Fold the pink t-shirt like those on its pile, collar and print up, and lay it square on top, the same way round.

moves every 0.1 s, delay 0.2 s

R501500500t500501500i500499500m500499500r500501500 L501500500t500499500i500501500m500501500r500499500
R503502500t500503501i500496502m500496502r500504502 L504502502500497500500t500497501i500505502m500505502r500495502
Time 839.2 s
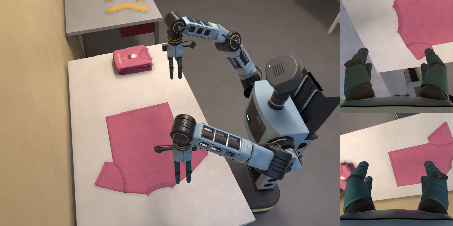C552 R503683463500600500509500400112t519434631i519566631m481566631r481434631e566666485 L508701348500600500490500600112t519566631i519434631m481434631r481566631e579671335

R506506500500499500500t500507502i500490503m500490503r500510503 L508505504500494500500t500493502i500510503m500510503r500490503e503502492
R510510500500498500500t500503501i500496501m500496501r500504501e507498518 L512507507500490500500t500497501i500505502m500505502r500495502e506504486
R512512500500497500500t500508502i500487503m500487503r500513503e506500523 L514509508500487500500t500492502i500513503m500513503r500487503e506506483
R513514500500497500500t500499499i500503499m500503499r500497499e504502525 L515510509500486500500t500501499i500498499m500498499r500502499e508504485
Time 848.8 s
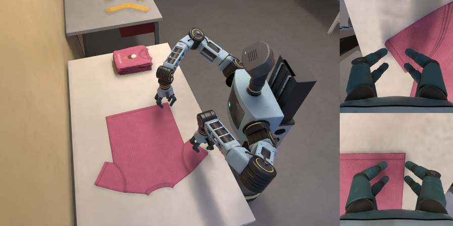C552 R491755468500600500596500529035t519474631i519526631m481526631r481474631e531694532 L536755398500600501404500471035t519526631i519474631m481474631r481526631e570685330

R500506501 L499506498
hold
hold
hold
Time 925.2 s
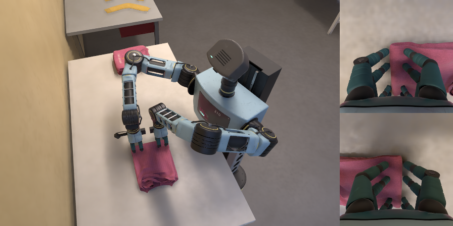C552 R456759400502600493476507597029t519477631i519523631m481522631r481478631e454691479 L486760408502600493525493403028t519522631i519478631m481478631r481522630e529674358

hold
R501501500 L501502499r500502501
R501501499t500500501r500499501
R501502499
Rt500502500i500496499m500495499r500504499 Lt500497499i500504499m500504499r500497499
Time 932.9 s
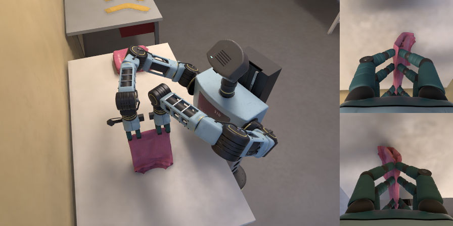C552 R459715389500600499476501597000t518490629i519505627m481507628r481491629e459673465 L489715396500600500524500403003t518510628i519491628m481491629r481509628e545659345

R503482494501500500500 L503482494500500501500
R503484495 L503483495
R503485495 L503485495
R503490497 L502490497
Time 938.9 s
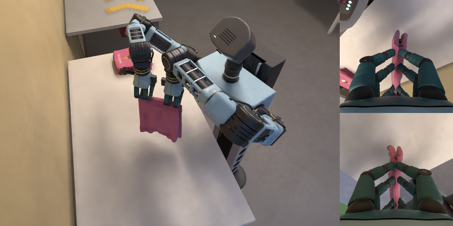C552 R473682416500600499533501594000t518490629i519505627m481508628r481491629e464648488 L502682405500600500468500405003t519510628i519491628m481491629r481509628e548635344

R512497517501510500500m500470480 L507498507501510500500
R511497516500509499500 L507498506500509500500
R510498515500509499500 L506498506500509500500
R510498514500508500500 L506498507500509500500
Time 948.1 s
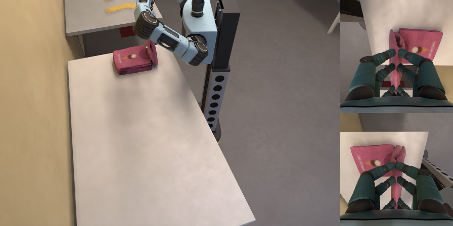C552 R457701591500600500595500530000t518490629i519505627m481507629r481491629e495656657 L466701561500600500404500471002t519510628i519492628m481491629r481509628e472645485

R485504494 L484504494
R485504494 L485504494
R485505494 L486505494
R486505495 L486505494
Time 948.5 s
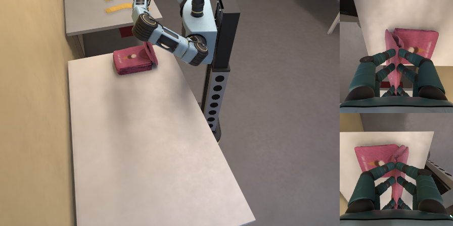C552 R451703589500600500596500530000t518490628i519505627m481507629r481491629e491655654 L460703560500600500404500470002t519510628i519492628m481491629r481509628e471647484

R487505495 L486505495
R487505495 L487505495
R488505495 L488506495
R488506495 L488506495
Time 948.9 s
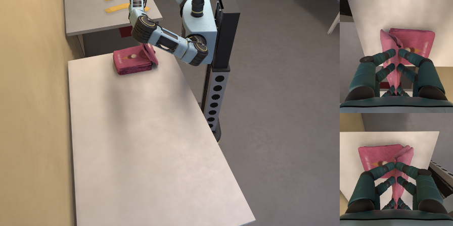C552 R446705588500600500596500530000t518490628i519505627m481507629r481491629e488655652 L455705558500600500404500470002t519510628i519492628m481491629r481509628e470649483

R489506495 L489506495
R489506495 L489506495
R490506496e493498492 L490506495
R490506496 L490506495
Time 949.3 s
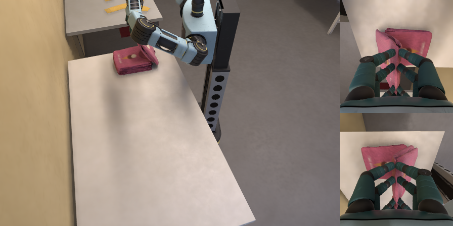C552 R441707586500600500595500530000t518490628i519505627m481507629r481491629e485656649 L450707557500600500404500471002t519510628i519492628m481491629r481509628e469650482

R491506496 L491506496
R491506496 L491506496
R492506496 L492506496
R492505496 L492506496
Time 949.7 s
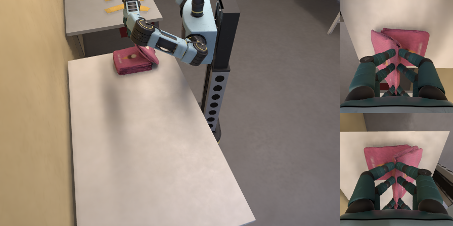C552 R438709585500600500595500530000t518490629i519505627m481507629r481491629e483655647 L447709556500600500404500470002t519510628i519492628m481491629r481509628e468652482

R493505496 L493506496
R494505497 L494505497
R496503498 L496503498
hold
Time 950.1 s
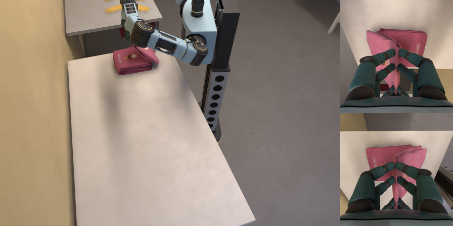C552 R434712584500600500596500530000t518490629i519505627m481507629r481491629e481656645 L443712554500600500404500470002t519510628i519492628m481491629r481509628e467653482

hold
hold
hold
hold
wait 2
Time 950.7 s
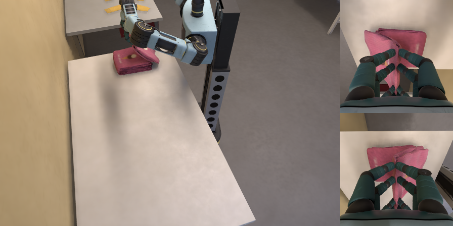C552 R433712584500600500595500530000t518490629i519505627m481507629r481491629e480656645 L442712554500600500404500470002t519510628i519492628m481491629r481509628e467654482

hold
R498502498 L498502498
R495504497500500499500 L495504497501500499500
R492506496 L492506496
R491506496 L491506496
R490507496501500499500 L490507496500500499500
R490507496 L490507496
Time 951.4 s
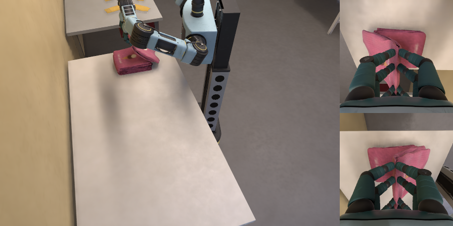C552 R431714583501600500595499530000t518490629i519505627m481507629r481491629e479657643 L440714554501600501405501470002t519510628i519492628m481491629r481509628e467655482

R489508496501500499500 L489508495501500499500
R489509496500500499500 L489508495501500499500
R488509495500500499500 L488509495501500499500
R488509495501500499500 L488510495
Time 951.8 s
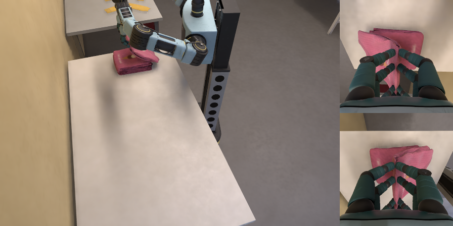C552 R427717582503600501595497530000t518490629i519505627m481507629r481491629e476658640 L436717552503600501405503470002t519510628i519492628m481491629r481509628e466657482

R488510495501500499500 L488510495501500499500
R488510496501500498500 L488510495501500498500
R487511495 L488511495501500498500
R487511495500500498500 L487511495501500498500
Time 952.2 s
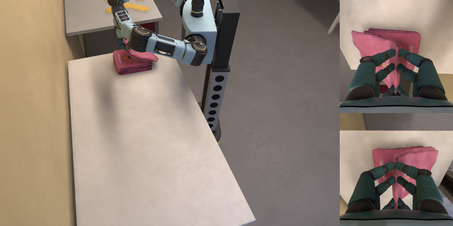C552 R423720581505600502595495530000t518490628i519505627m481507629r481491629e472659636 L432720551504600502405505470002t519510628i519492628m481491629r481509628e465660482

R488512495 L488512495
R488511496501500498500 L488512495501500498500
R489512496 L489512496
R488512496501500498500 L488512496501500498500
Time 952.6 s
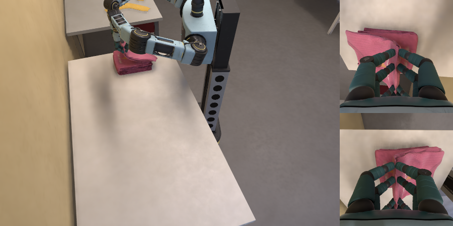C552 R418724579507600502595492530000t518490628i519505627m481507629r481491629e469662632 L427724550507600503405507470002t519510628i519492628m481491629r481509628e464664483

R489512496501500498500 L489512496501500498500
R489512496 L489512495501500498500
R490512496501500498500 L490512495501500498500
R490512496 L491512496501501498500
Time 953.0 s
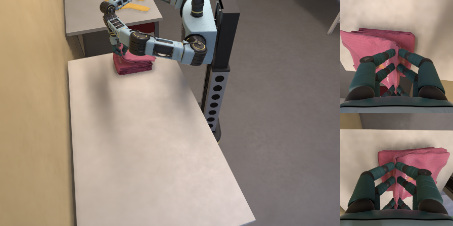C552 R413729578511599503595489530000t518490628i519505627m481507629r481491629e466665627 L422729548510599504405511470002t519510628i519492628m481491629r481508628e463668485

R491512496501500498500 L491512496501501498500
R491511496501501498500i500473481 L491512497501500498500
R492511497501500498500 L492511496501500498500
R493511496501500498500 L493511497500500498500
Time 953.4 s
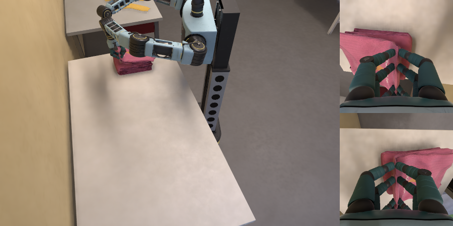C552 R410733577513599504594486530000t518490628i519505627m481507629r481491629e463668621 L419733547513599505405514471002t519510628i519492628m481491629r481508628e462671487

R493511497 L494510497500500498500
R494510497501500498500 L494510497501500498500
R494509498 L494510497501500498500
R495509498501500498500 L494509497
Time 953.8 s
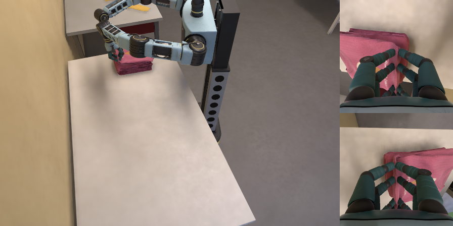C552 R407738576517598505594483530000t518490628i519505627m481507629r481491629e461672616 L416737546517598505406517470002t519510628i519492628m481491629r481508628e462675490

R496508498 L495508497500500499500m500531479
R497507498501500499500 L497507498501500499500
R498504499
L500502499
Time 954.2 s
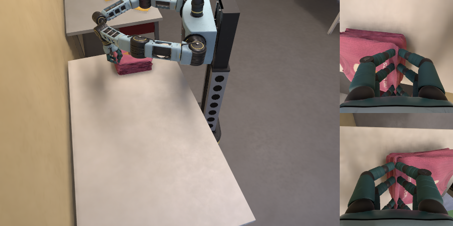C552 R404741575519598506593480530000t518490628i519505627m481507629r481491629e460675611 L413741545519598506407520470002t519510628i519492628m481491629r481508628e462678493

hold
hold
hold
hold
hold
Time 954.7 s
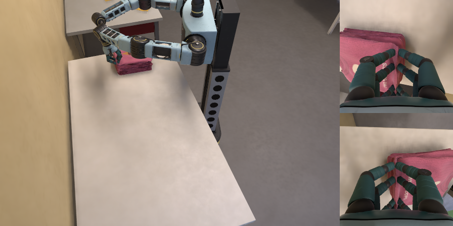C552 R404742575519598506593480530000t518490628i519505627m481507629r481491629e459676609 L413742545519598507407520470002t519510628i519492628m481491629r481508628e462679494

hold
R501500499t501519490i500474483m500472481r500530481 Lt500481490i500529481m500530480r500471481
Rt501516492i500478487m500476485r500526485 L501499499499501500500t500483492i500526484m500527483r500474484
R500500499499501501500t500511495i500485492m500482490r500519490 Lt500487495i500521489m500522488r500479489
R500499500t500509496i500488494m500485492r500516492 L500500499499500501500t499489495i500519490m500520489r500481490
R500499500499500502500t500506498i500493497m500490495r500511495 L500500499t499492497i500513494m500514493r500487494
R500499499t501498501i500504501m500502500r500499500 L500499499499500502500t500502501i500501500m500501499r500500499
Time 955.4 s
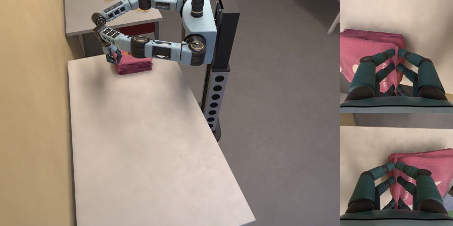C552 R403742575519598506593480529000t518490629i519505628m481508629r481491629e459676609 L413742545519598506407520471003t519510629i519491629m481491629r481509628e462679494

R499499499500500502500t501492502i500512503m500509502r500491502 L499499498t500508502i500492502m500492501r500509502
R499499499t500490502i500515503m500512502r500489502 L499499498499500502500t500510502i500488502m500489502r500512502
R499499499499500502500m500512502r500488502 L499499498500500502500t500510501i500487502m500489502r500512502
R499499499499500502500t500494501i500508501r500492501 L499499499500500503500m500492501
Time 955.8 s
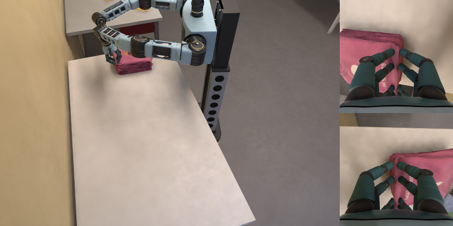C552 R403742575517598505594482530010t519485630i519512630m481513630r481487630e460676609 L412742545518598505406518470011t519515630i519487630m481486630r481514630e462679494

R498499499499500503500t500497500m500504500r500496500 L498499499t500503500i500496500m500496500r500503500
R498499499t500496500i500504500m500503500r500497500 L498499498499500503500t500502500i500497500m500497500r500502500
R498499499499500502500t500498500 L498499498
R498499498499500502500t500497500i500504500m500503500r500497500 L498499498499500503500t500502500i500498500m500497500r500503500
